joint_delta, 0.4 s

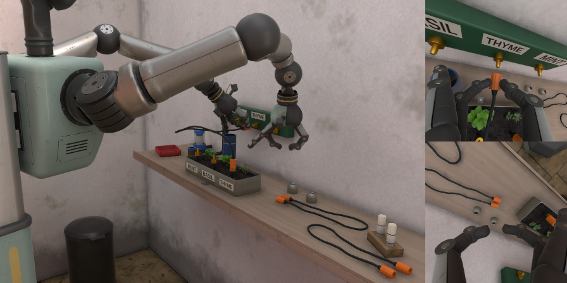R joints 129 48 -132 87 -70 24 14, 604 -382 1007, 14 7 -99, -37 93 1, 20, tips 0 -20 129, 23 102 129, 0 18 131, -23 100 131. L joints 114 -2 -128 67 -30 5 -106, 766 -115 1017, 59 -36 -73, -24 -93 27, 12, tips 0 14 144, 23 -89 140, 0 -15 146, -23 -90 139. Torso joints 686. Base. Camera -482 -989 1349, 75 61 -25, 64 -77 1

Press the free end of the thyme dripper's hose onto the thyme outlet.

R500500500500500500500501t500500501i500500500m500501500r500504496 L484470496433490526498488t500488494i500498499m500520491r500499499 B500500500
